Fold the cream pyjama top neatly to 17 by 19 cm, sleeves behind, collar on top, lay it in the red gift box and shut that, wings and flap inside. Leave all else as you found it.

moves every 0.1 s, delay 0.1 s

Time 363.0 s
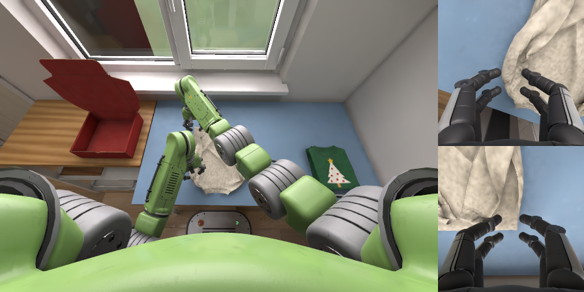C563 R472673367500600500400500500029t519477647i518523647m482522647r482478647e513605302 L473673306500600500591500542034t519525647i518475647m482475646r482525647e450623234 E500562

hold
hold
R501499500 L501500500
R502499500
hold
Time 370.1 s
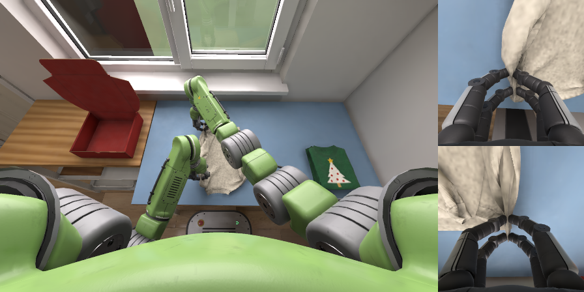C562 R481674368501600500400501500000t519487645i518502646m482501645r482486646e519608301 L480673302505600499600495508000t518507648i518491648m482499646r482515645e448625233 E500562

R509503499500500498500 L509504498500507498500
R509504499500500498500 L509505497500507498500
R508504499500500498500 L509505498501506498500
R506504499500500498500 L507505499501505498500
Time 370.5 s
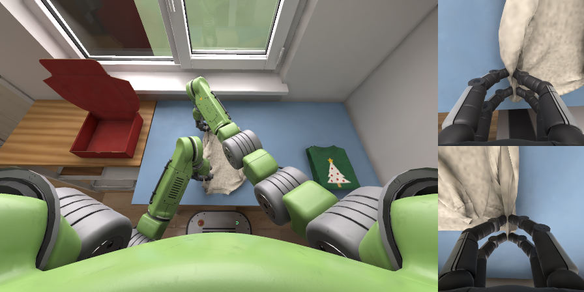C562 R485676368504600499400504500000t519487645i518502646m482501645r482486646e520609301 L484675302508600499600492497000t519507648i518491648m482499646r482515645e448626233 E500562

R505503499 L505504498500504499500
R504502499 L504503498500503499500
hold
hold
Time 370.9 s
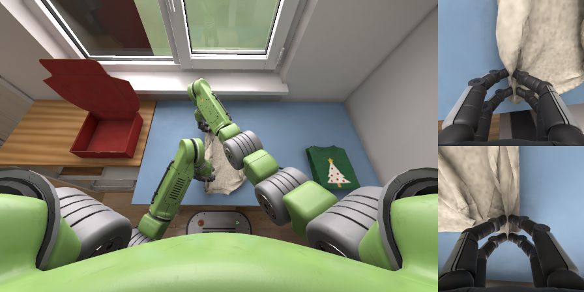C563 R487678368506600499400506500000t519487645i518502646m482501645r482486646e520610301 L487677302510599499599490491000t519507648i518491648m482499646r482515645e448627233 E500562

hold
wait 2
R500500500 L500500499500500501500
R500500500501500502500 L499501499
R499500499501500503500 L498501499500499502500
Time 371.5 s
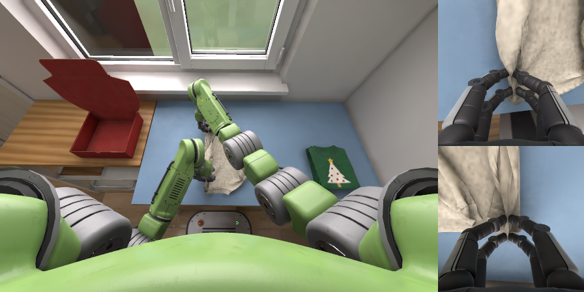C562 R487678368506600499400506500000t519487645i518502646m482501645r482486646e520610301 L487677302510600500599490491000t519507648i518491648m482499646r482515645e448627233 E500562

R499501499500500504500 L497502498500499503500
R499501500500500505500 L497502498500499503500
R499501500500500505500 L497502499500499503500
R499501500501500504500 L497502499500499503500
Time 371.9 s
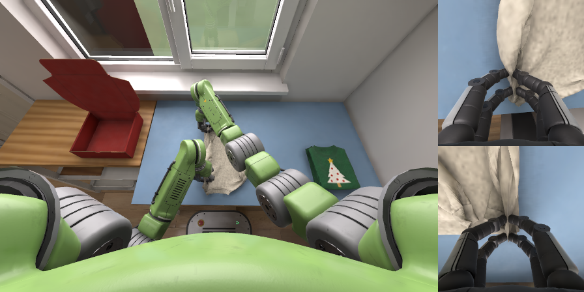C562 R486679368500600500400500500000t519487645i518502646m482501645r482486646e522611300 L485678302506600500600494493000t519507648i518491648m482499646r482515645e448627233 E500562

R499502499501500504500m500463470 L497502499500499503500
R499502499500500505500 L497502498500499503500
R499500500500499505500t500528484 L498502498
R500501500 L498502499500500502500
